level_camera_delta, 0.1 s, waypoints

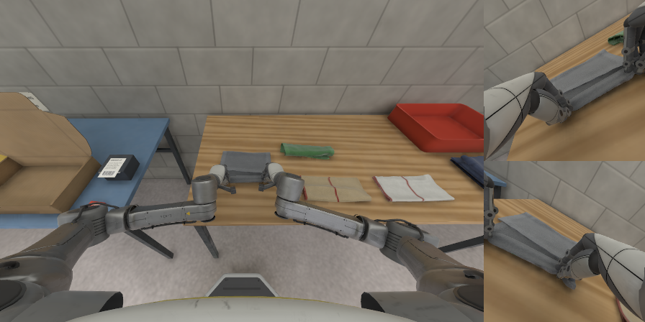R 111 618 430, -15 97 21, 0 -21 98, 0, tips 17 45 136, 28 58 137, 3 57 137, -11 51 131. L -72 619 420, 15 97 20, -1 20 -98, 0, tips 18 -48 133, 25 -53 135, 8 -58 136, -12 -52 131. Base. Head 0 49. Camera 644, 0 75 66, 100 0 0

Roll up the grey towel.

R502487502494500499500t506542480i492477490m502486493 L499487501494501501500t504470484i494520490m498514493r500501500 B500500500 E496499
